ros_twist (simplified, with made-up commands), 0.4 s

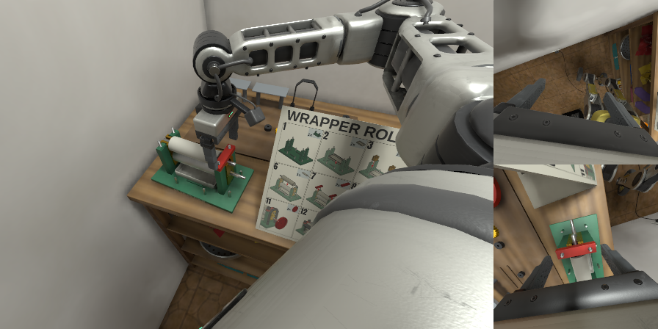R 396 -229 975, 0 0 -100, -45 90 0, 92. L 263 307 1149, 0 0 -100, 0 -100 0, 110. Base. Head -40 51. Camera 98 -49 1341, 48 -40 -78, -64 -77 0

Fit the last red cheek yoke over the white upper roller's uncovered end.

right_twist: {linear: {x: 0.001, y: 0.000, z: 0.018}, angular: {x: 0.00, y: 0.00, z: 0.00}}
right_gripper: {position: 0.092}
left_twist: {linear: {x: 0.000, y: 0.000, z: 0.000}, angular: {x: 0.00, y: 0.00, z: 0.00}}
left_gripper: {position: 0.110}
cmd_vel: {linear: {x: 0.000, y: 0.000}, angular: {z: 0.000}}
head: {pan: 0.00, tilt: 0.00}
